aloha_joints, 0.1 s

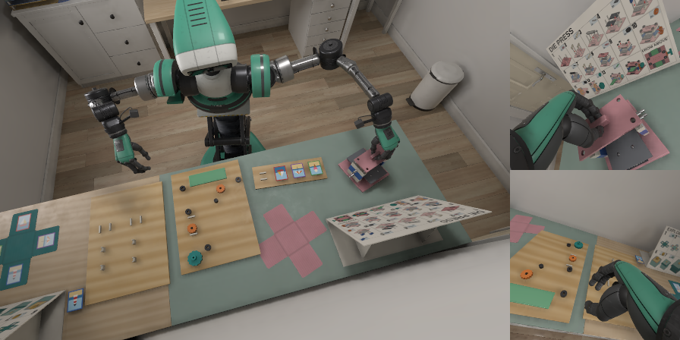R joints 78 79 -33 122 91 -83 48, 467 -251 211, 0 31 -95, 100 0 -1, 28, tips 15 25 125, 24 68 125, 6 68 125, -10 40 66, -21 39 59. L joints 56 109 -39 88 92 -60 17, 443 653 148, 1 1 -100, -87 -49 -2, 8, tips 16 -35 124, 24 -58 125, 7 -58 125, -10 -43 56, -22 -42 51. Torso joints 174. Base. Camera 909 179 1021, -43 -2 -90, 3 100 -4
[0.985, 1.902, -0.685, 1.530, 1.610, -1.049, 0.303, 0.09, 0.016, -0.035, 0.124, 0.024, -0.058, 0.125, 0.007, -0.058, 0.125, -0.010, -0.043, 0.056, -0.022, -0.042, 0.051, 1.369, 1.373, -0.570, 2.132, 1.583, -1.448, 0.844, 0.29, 0.015, 0.025, 0.125, 0.024, 0.068, 0.125, 0.006, 0.068, 0.125, -0.010, 0.040, 0.066, -0.021, 0.039, 0.059, 0.174, 0.000, 0.000, 0.000]

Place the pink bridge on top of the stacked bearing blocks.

[0.998, 1.918, -0.713, 1.544, 1.622, -1.019, 0.302, 0.00, 0.018, -0.058, 0.114, 0.021, -0.047, 0.121, 0.005, -0.045, 0.118, -0.010, -0.043, 0.056, -0.022, -0.042, 0.051, 1.369, 1.375, -0.569, 2.132, 1.584, -1.447, 0.844, 0.30, 0.015, 0.025, 0.125, 0.024, 0.068, 0.125, 0.006, 0.068, 0.125, -0.010, 0.040, 0.066, -0.021, 0.039, 0.059, 0.174, 0.000, 0.000, 0.000]
